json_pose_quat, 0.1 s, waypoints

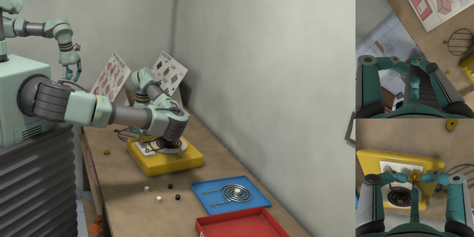R 479 -207 109, 0 0 -100, 82 58 0, 32, tips 0 -24 132, 21 12 133, -20 12 132. L 536 216 239, 26 0 -97, 68 -71 18, 10, tips 0 -1 147, 16 -9 108, -17 -9 108. Base. Camera -585 -945 756, 81 44 -40, 50 -86 8
{"right": {"position": [0.479, -0.207, 0.109], "rotation": [0.000, -0.460, -0.888, 0.001], "gripper": 0.032, "thumb": [0.000, -0.024, 0.132], "index": [0.021, 0.012, 0.133], "middle": [-0.020, 0.012, 0.132]}, "left": {"position": [0.536, 0.216, 0.239], "rotation": [0.051, 0.916, 0.380, 0.119], "gripper": 0.010, "thumb": [0.000, -0.001, 0.147], "index": [0.016, -0.009, 0.108], "middle": [-0.017, -0.009, 0.108]}, "base": [0.000, 0.000, 0.000]}

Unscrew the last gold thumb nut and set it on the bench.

{"right": {"position": [0.479, -0.206, 0.081], "rotation": [-0.002, -0.544, -0.839, -0.002], "thumb": [0.000, -0.025, 0.132], "index": [0.020, 0.012, 0.132]}, "left": {"position": [0.536, 0.217, 0.238], "index": [0.016, -0.009, 0.109]}}
